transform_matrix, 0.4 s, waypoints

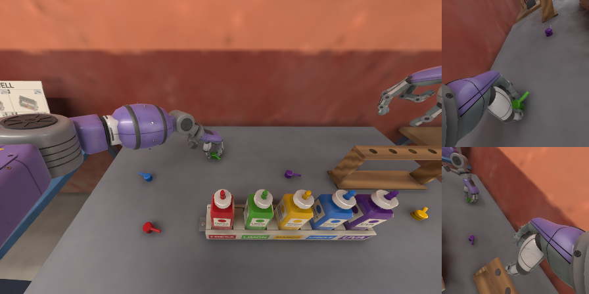R 489 -442 288, 0 0 -100, 87 49 0, 46, tips 15 16 124, 24 77 125, 6 77 125, -10 40 66. L 601 31 20, 0 1 -100, -51 86 1, 21, tips 15 -28 125, 23 -64 126, 6 -65 126, -10 -40 66. Base. Head 0 45. Camera 176 0 489, 71 0 -71, 0 -100 0
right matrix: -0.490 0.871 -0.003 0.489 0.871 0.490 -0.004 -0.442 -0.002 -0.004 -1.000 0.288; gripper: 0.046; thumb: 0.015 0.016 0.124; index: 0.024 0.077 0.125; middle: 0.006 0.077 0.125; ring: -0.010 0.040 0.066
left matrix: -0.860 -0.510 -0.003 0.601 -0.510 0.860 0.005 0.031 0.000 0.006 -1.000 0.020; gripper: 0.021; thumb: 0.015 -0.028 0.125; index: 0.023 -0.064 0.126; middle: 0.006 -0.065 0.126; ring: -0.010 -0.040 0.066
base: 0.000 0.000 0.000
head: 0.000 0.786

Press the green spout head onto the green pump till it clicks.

right matrix: -0.490 0.872 -0.003 0.489 0.872 0.490 -0.004 -0.442 -0.002 -0.005 -1.000 0.288; thumb: 0.014 0.016 0.124; index: 0.023 0.077 0.125; ring: -0.010 0.040 0.065
left matrix: -0.890 -0.456 0.003 0.594 -0.456 0.890 -0.001 0.026 -0.003 -0.002 -1.000 0.056; gripper: 0.003; thumb: 0.016 -0.048 0.119; index: 0.023 -0.054 0.121; middle: 0.006 -0.054 0.121; ring: -0.010 -0.040 0.061
